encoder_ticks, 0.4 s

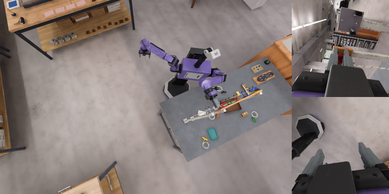R joints 159 7 -112 76 155 132 24, 78 -613 451, 0 0 -100, 0 -100 0, 94. L joints 143 -6 81 44 -92 -112 10, 590 59 664, 85 53 -4, -4 -2 -100, 16. Torso joints 645. Base. Camera 865 -479 1635, -26 -4 -96, -15 99 -1
3853,2124,772,2917,3807,3552,2319,94,3675,1976,2970,2549,1002,778,2161,16,645,0,0,2048

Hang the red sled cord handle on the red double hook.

3854,2124,772,2916,3806,3553,2319,94,3668,1983,2980,2562,995,768,2171,0,644,0,0,2048
